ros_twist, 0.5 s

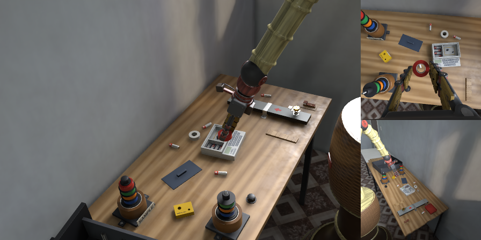R 576 27 226, 34 -11 -93, -30 -96 1, 49. Base. Camera 489 1043 1082, 19 -77 -61, -98 -15 -11

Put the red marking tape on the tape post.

twist: {linear: {x: -0.018, y: 0.246, z: 0.000}, angular: {x: 0.01, y: 0.01, z: 0.39}}
gripper: {position: 0.039}
cmd_vel: {linear: {x: 0.000, y: 0.000}, angular: {z: 0.000}}
